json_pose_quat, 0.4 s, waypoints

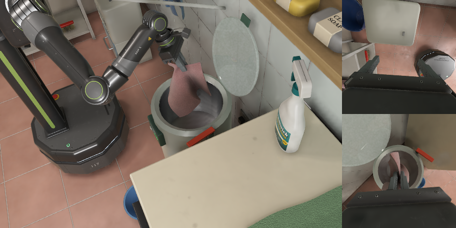R 515 -503 825, 29 -24 -93, -63 -77 0, 7. L 394 563 770, 0 0 -100, 0 -100 0, 110. Camera 239 -1318 1696, 14 59 -80, 91 -39 -13
{"right": {"position": [0.515, -0.503, 0.825], "rotation": [0.064, 0.925, -0.330, 0.178], "gripper": 0.007}, "left": {"position": [0.394, 0.563, 0.770], "rotation": [0.000, 1.000, 0.000, -0.001], "gripper": 0.110}}

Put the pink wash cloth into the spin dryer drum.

{"right": {"position": [0.532, -0.499, 0.666], "rotation": [0.025, 0.960, -0.265, 0.085], "gripper": 0.008}, "left": {"position": [0.394, 0.563, 0.769], "rotation": [0.000, 1.000, 0.000, 0.000]}}
